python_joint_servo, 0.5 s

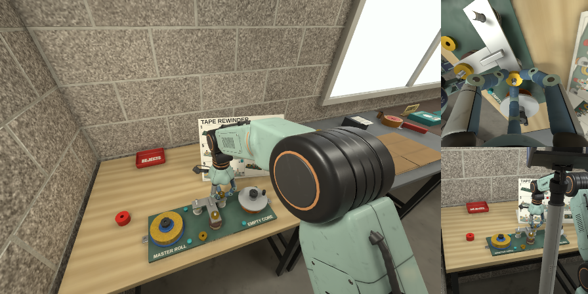R joints -19 28 83 -4 60 60, 509 174 74, -1 -1 -100, 77 -64 0, 23, tips 0 -19 147, 17 9 146, -18 10 146. Torso joints 185. Base. Camera 65 205 619, 81 -5 -58, -6 -100 0
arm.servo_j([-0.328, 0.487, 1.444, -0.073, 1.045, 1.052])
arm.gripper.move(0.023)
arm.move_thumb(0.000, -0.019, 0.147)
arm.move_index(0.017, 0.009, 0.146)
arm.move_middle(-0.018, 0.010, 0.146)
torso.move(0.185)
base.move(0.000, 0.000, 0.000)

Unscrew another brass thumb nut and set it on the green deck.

arm.servo_j([-0.326, 0.485, 1.446, -0.073, 1.041, -0.029])
arm.gripper.move(0.008)
arm.move_thumb(0.000, -0.002, 0.138)
arm.move_index(-0.003, -0.002, 0.134)
arm.move_middle(0.004, -0.002, 0.134)
